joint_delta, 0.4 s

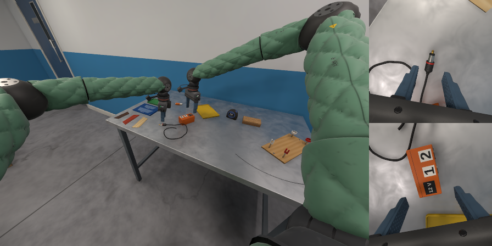R joints -48 139 35 97 123 -63 113, 816 -341 94, -1 6 -100, 99 16 0, 80. L joints 100 9 -101 82 97 -86 -40, 817 -150 64, 4 9 -100, 93 -36 0, 42. Torso joints 499. Camera 147 -36 476, 77 -30 -56, -36 -93 0

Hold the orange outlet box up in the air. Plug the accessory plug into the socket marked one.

R491501492506487516506500 L496495496498496500509500
